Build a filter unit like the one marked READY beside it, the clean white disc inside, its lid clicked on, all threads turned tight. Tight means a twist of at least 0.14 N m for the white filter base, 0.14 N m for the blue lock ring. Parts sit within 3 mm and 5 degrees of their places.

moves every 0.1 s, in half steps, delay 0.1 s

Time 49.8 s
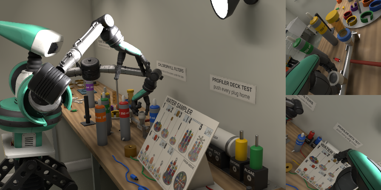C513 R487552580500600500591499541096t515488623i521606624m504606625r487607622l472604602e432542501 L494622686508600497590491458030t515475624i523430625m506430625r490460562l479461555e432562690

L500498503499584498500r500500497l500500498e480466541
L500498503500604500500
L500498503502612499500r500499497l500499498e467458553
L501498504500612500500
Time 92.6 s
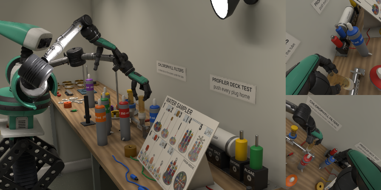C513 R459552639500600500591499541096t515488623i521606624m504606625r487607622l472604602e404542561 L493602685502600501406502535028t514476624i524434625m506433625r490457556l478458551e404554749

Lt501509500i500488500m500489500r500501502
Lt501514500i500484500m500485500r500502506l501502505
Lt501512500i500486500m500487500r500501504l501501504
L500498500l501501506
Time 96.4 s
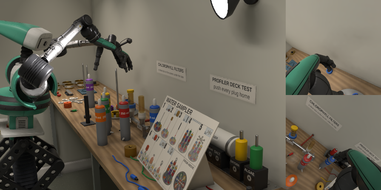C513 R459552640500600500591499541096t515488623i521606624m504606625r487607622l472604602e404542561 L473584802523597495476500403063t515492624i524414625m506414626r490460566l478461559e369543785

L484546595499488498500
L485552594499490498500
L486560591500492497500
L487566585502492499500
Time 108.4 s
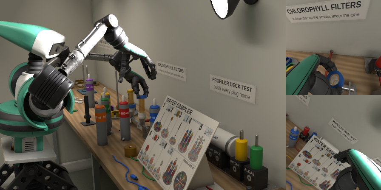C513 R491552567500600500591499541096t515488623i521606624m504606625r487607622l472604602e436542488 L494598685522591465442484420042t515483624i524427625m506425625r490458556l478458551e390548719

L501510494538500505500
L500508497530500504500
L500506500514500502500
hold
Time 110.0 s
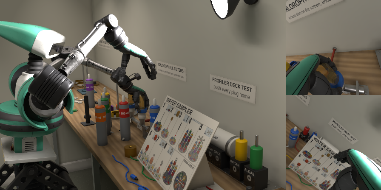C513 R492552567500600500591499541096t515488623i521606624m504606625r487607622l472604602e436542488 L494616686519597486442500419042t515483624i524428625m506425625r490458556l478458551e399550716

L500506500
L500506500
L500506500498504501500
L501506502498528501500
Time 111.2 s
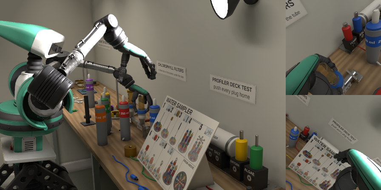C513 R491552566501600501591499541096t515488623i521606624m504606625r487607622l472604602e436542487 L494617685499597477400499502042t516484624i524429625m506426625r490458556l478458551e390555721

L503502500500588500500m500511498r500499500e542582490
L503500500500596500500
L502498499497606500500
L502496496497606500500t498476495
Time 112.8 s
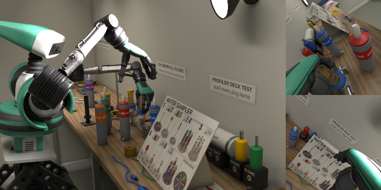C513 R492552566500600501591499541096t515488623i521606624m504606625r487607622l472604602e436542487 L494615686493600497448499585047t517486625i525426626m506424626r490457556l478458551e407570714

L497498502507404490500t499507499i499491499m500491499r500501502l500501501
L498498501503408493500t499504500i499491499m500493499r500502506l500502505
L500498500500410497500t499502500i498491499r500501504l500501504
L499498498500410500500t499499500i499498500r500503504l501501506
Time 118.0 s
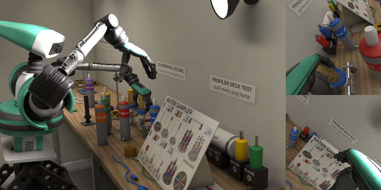C513 R492551567500600500591499541096t515488623i521606624m504606625r487607622l472604602e436542487 L494616687500600501426500568042t516481624i523422626m505426625r490458556l478458551e394563720

L498500494500612500500
L498500494500616500500
L497498495500604500500
L497498495500584500500
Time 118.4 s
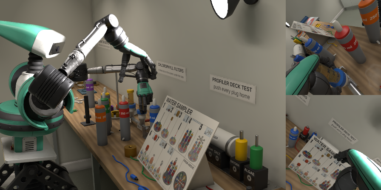C513 R492552567500600500591499541096t515488623i521606624m504606625r487607622l472604602e436542487 L494617686501600500499500600042t514481624i523422626m505425625r490457556l478458551e412569711

L497498495501554502500
hold
hold
L494496499t503480496i499507499m501508498
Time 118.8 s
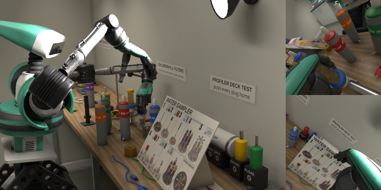C513 R492552567500600500591500541096t515488623i521606624m504606625r487607622l472604602e436542488 L494617686501600499530501595042t514481624i523423626m505426625r490457556l478458551e423569700

L496494501503496500500t501491498i500503499m500504499
L497492500503474500500t501500500i500499500m499500500e475490527
L498490501501446502500t500501500i500499500m500499500e450490550
L498492504500416500500t500501500i500498500m500498500e422494573
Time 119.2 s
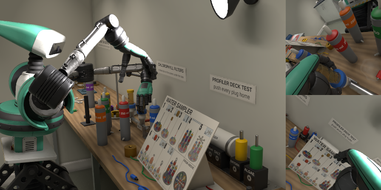C513 R492552567500600500591500541096t515488623i521606624m504606625r487607622l472604602e436542487 L494616686500600500518500598045t513484624i524422625m505425626r490457556l478458551e421569702

L496496505500394500500t500501500i500497500m500497500e402496579
L496500505500384500500t501503500i500496500m500496500
L498498504500384500500t501506500i500494500m500493500r500502503l500501504
L498498501500394497500t501505500i500497500m501495500r500501503l500501503e424464534
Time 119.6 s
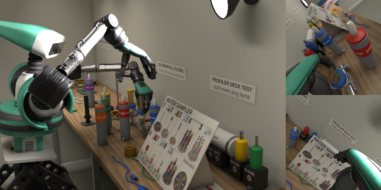C513 R491551567500600500591499541096t515488623i521606624m504606625r487607622l472604602e436542488 L494615687499600500445499584051t514486624i523418625m505421626r490457556l478458551e403567717

L500498500500404497500t501503500i500499500r500502507l501502506
L500500500499412498500r500500504l500500503e464454508
L499500498499416498500r500500504l500500503
L497498500500416500500r500500502l500500502
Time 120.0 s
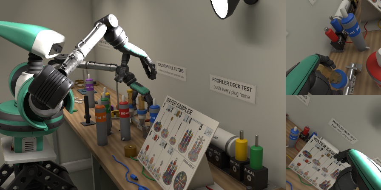C513 R491552566500600500591499541096t515488623i521606624m504606625r487607622l472604602e436542488 L494615687500600500404500529058t514490624i523416625m506417626r490459563l478460556e391559721

L497500500500412500500r500500502e517464486
L500500500500406500500
L502498499500398500500r500501501l500500501e554472469
L500498497500390500500r500501501
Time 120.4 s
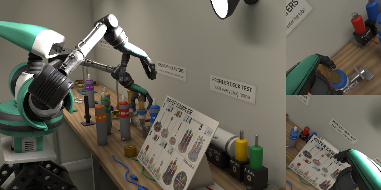C513 R491552567500600500591499541096t515488623i521606624m504606625r487607622l472604602e436542488 L493616687500600499407500464058t515490624i523416625m506417626r490459565l478460558e394552719

L500498497501384502500e584476443
L498500497500382503500r500500501l501501501
L500498497501382502500
L499498496501384502500e582512429
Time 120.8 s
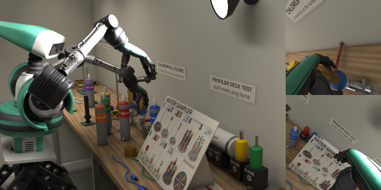C513 R491552566500600500591500541096t515488623i521606624m504606625r487607622l472604602e436542488 L493615687501600499464500407058t515490624i523416625m506417626r490460566l479461559e410548709

L498502494500384503500e575514425
L498502494500382503500e568514420
L499506496500388503500
L502504496498408501500
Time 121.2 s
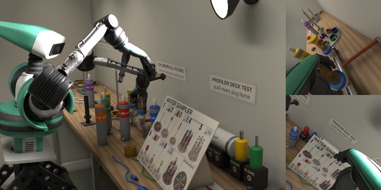C513 R491552567500600500591499541096t515488623i521606624m504606625r487607622l472604602e436542488 L493616686501600500548500412058t515490624i523416625m506417626r490460566l479461560e425551694

L500506497498432501500
L499504498500464500500
L497500500
L498500501500500500500
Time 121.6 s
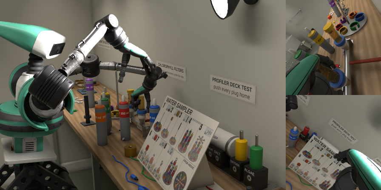C513 R492552567500600500591499541096t515488623i521606624m504606625r487607622l472604602e436542488 L494617686500600500579500439058t515490624i523416625m506417626r490460566l479461560e432557685

hold
L500500500
Lt500496500i500504500m500504500
Lt500495500i500505500m500505500
Li500505500m500506500
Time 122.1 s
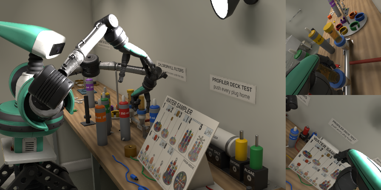C513 R492552567500600500591499541096t515488623i521606624m504606625r487607622l472604602e436542488 L494616686500600500579500439055t515488624i523418625m506419626r490460566l479461560e432557686

Lt500496500i500505500m500506500
Lt500496500i500505500m500506500
Lt500496500i501500500m500500499
Lt500499500i500501500m500502499
Lt501491498i499505499m500506498r500500498l500500499
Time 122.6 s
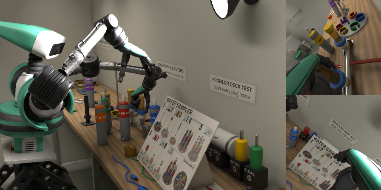C513 R491552567500600500591499541096t515488623i521606624m504606625r487607622l472604602e436542488 L493616686500600500579500439046t515484625i524422626m506423626r490460566l479461560e432557686

Lt501483497i499510499m500511498r500500497l500500497
Lt502479496i499512498m500513497l501500497
L500498500500508500500r500500497
L500500500500532500500t501479496i499512498m500513497r500500497l501499497e489480513
L501500502500560500500
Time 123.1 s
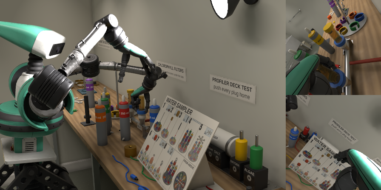C513 R491552567500600500591499541096t515488623i521606624m504606625r487607622l472604602e436542488 L493616686500600500578500437043t515482624i524424625m506425625r490460563l479461557e432557686

L500498503500588500500r500500497l500500498
L500500503500606500500r500500497l500500498e451460559
L501500504499614498500
L501500504499616498500e431468566
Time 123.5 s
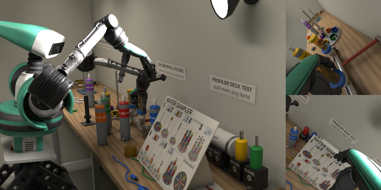C513 R491552566500600501591499541096t515488623i521606624m504606625r487607622l472604602e436542487 L493617686500600500529500404043t514482624i524425625m506425626r491460559l479461554e424550695

L500500503500616500500t503478495i498510498m500511496r499499498l500499498
L500500503502614499500
L501500504500614500500e416508564
L502500503500614500500e420512554
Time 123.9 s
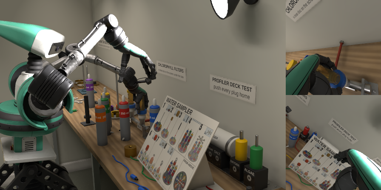C513 R491552566500600501591499541096t515488623i521606624m504606625r487607622l472604602e436542487 L493617686500600500446500416043t515483625i524425625m506426625r490459557l479459552e409546709

L501500502499608498500m500510497r500498499l500499499
L500500503499602498500
L502500503499594498500e460524523
L502500503499584498500
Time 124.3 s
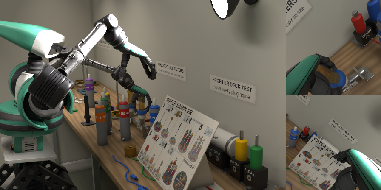C513 R491552567500600501591499541096t515488623i521606624m504606625r487607622l472604602e436542487 L493617686500600500402500480043t516483624i523424625m506426625r490458556l478459551e394550718

L501498502499580498500
L501500502498582501500t499478495e509562509
L501500502498584501500e520574503
L501500502498590501500
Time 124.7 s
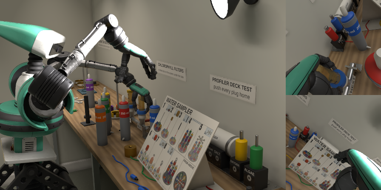C513 R491552566500600501591499541096t515488623i521606624m504606625r487607622l472604602e436542488 L494617686500600501409500541043t516483624i523424625m506426625r490457556l478458550e392558721

L501500502498600501500
L500500500497608502500
L500500500497614502500
L499500498498610501500e603506427
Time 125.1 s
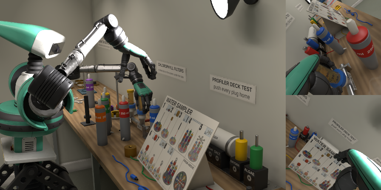C513 R491552566500600501591499541096t515488623i521606624m504606625r487607622l472604602e436542487 L494617686501600501458499591043t516482624i524424625m506425625r490457556l478458550e403568716

L499498498498594501500t498480496i499512498
L499498498500570503500
L499498498500536503500
L499498498500512503500
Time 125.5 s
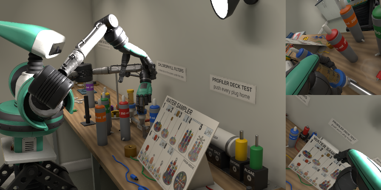C513 R492552566500600500591499541096t515488623i521606624m504606625r487607622l472604602e436542488 L494617686501600500525499597043t515482624i524424625m506425625r490457556l478458550e421569702

hold
hold
L500496500t500486498i499508499m501508498
L500494500500494500500t500497500i500502500m500502500
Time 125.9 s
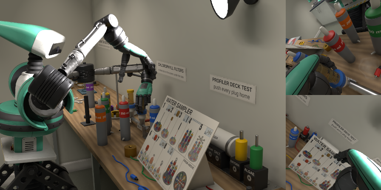C513 R491552567500600500591499541096t515488623i521606624m504606625r487607622l472604602e436542488 L494617686501600500530500595043t514482624i524424625m506425625r490457556l478458550e423569700

L498492501500472500500t500501500i500499500m500499500
L500490503500446500500t500501500i500498500m499499500e450496550
L500492503500418500500t500502500i500498500m500498500e425494568
L498498504500396500500t500502500i500498500m500498500e405492574
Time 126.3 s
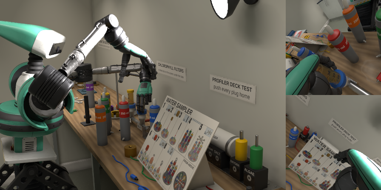C513 R492552566500600501591500541096t515488623i521606624m504606625r487607622l472604602e436542487 L494616686500600501510499599046t514484624i524422626m506423626r490457556l478458550e418569706

L498500504497384500500t500507500i499494500m500493500r500501502l500501501
L500500503497384500500t501505500i499494500r500503503l501502505
L497500500499394498500i499496500m500496499r500502506l500501504e424470534
L499500498499404498500i500501500m501499499r500501504l501502504
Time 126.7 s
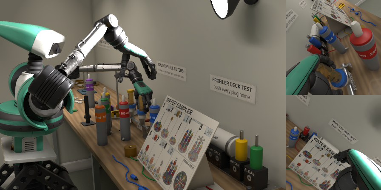C513 R491552567500600500591499541096t515488623i521606624m504606625r487607622l472604602e436542488 L494615687499600501436499577057t514489624i524416626m506417626r490459558l478460552e398566719

L499498498499410498500i500502500l500501504
L499500498499412498500r500500502l501501504
L497500500499412498500r500500502l500499503
L499500498500408500500r500500502l500500502
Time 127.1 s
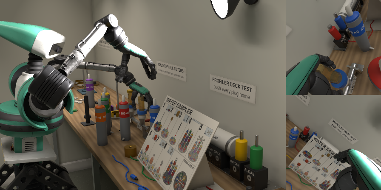C513 R491552566500600500591499541096t515488623i521606624m504606625r487607622l472604602e436542488 L494615687500600500402500520058t515490624i524417626m506416625r490460562l478461558e390559721

L500498500500404500500r500500502l500500501
L502500499500396500500r500500502
L502500499500388500500r500500502e576482459
L500498497501384502500
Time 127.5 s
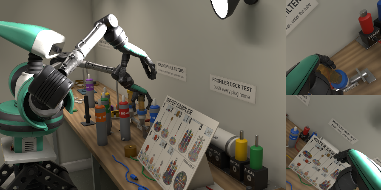C513 R491552567500600500591499541096t515488623i521606624m504606625r487607622l472604602e436542488 L493615687501600499412500452058t515490624i524417626m507416625r490460565l478461559e397556718

L499498498500384503500e590490436
L498500497500382503500
L498500497500382503500e583508427
L498506494501384504500e575490415
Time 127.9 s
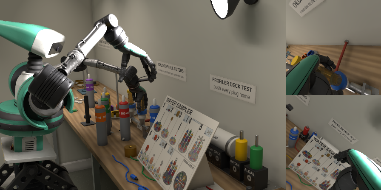C513 R492551566501600500591499541096t515488623i521606624m504606625r487607622l472604602e436541487 L494615687502600499479500402058t515490624i524417626m507416625r490460566l478461559e414554707

L501504494501384504500e566478407
L502498496500392503500e554494417
L499504496498410501500
L500504497500438500500
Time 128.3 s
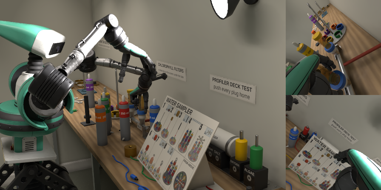C513 R492552566500600500591499541096t515488623i521606624m504606625r487607622l472604602e436542488 L494616686500600500558500419058t515490624i524417626m507416625r490460566l478461559e429552689

L500504500500470500500
hold
hold
hold
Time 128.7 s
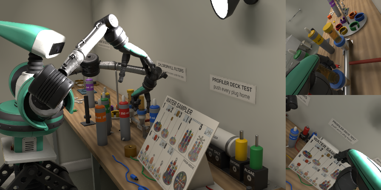C513 R492552567500600500591499541096t515488623i521606624m504606625r487607622l472604602e436542488 L494617686501600500579500439058t515490624i524417626m507416625r490460566l478461559e432556685

Lt500495500i500505500m500505500
hold
Li500505500m500505500
Lt500496500i500505500m500505500
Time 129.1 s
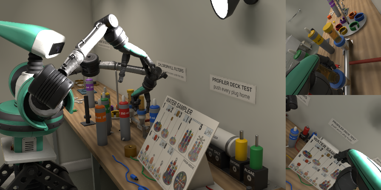C513 R492552566500600500591499541096t515488623i521606624m504606625r487607622l472604602e436542488 L494617686500600500579500438051t515486624i524421626m507420625r490460566l478461559e432556685

Lt500496500i500505500m500505500
Lt500496500i500501500m500499500
Lt500497500i500502500m500501500
Lt500489498i499506499m500505499r500500498l501500498
Lt501482496i499511498m499510497r500500497
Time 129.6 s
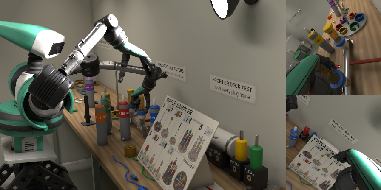C513 R491552567500600500591499541096t515488623i521606624m504606625r487607622l472604602e436542488 L494617686500600500579500438046t515483625i524423626m507422625r490460566l478461559e432556685

Lt501480496i499512498m499511497l501500497
L499498498500512500500t501479496i499513498m500512497r500500497
L497498500500536500500r500500497l501500497
L498498501500564500500e476468532
L498498501500592500500t501479495r500500497l500500498
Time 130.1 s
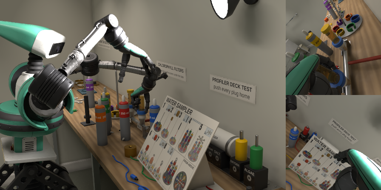C513 R492552567500600500591500541096t515488623i521606624m504606625r487607622l472604602e436542488 L494617686500600500571500429043t516482624i524425626m506424625r490460562l479461556e431555687

L498498501500610500500l500500498e449456556
L498498504500614500500
L498498504500614500500t501478495r500499498l500499498e428472568
L498498504500616500500
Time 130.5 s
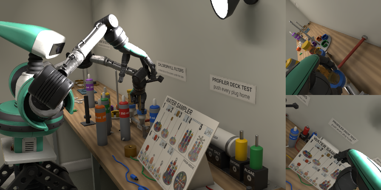C513 R491552566500600501591500541096t515488623i521606624m504606625r487607622l472604602e436542488 L494617686500600500503500400043t516483624i524426626m507425625r490460559l479461553e420547698

L498498504499616498500e417492566
L498498504499614498500i499510498m499509498r499499499l500499499
L501498504499610498500e419514555
L501498504499604498500
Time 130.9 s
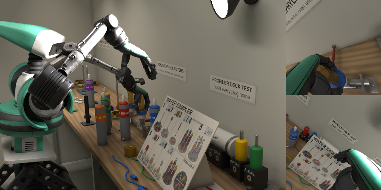C513 R492552566500600501591500541096t515488623i521606624m504606625r487607622l472604602e436542488 L493617686500600500427499432043t516483624i524425626m506425625r490459557l479460552e403545712

L501498504500598497500i498511498r500499499l500499499
L501498504500590497500
L502498506500582500500
L502500506498580501500
